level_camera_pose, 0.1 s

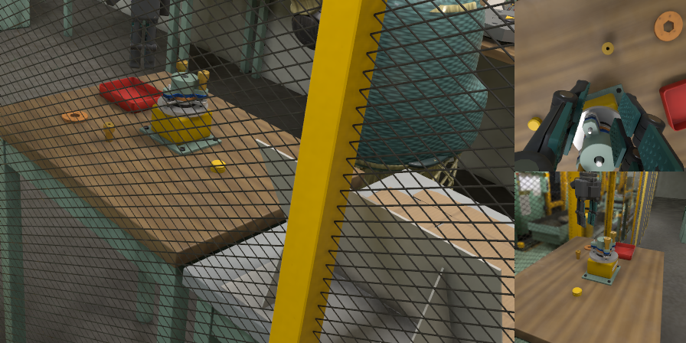R -181 529 1479, -1 100 -1, -15 1 99, 35. Camera 726, 5 46 89, 99 -12 0
R455632620499600499485501599035

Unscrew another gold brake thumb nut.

R467630622500600499523501597035
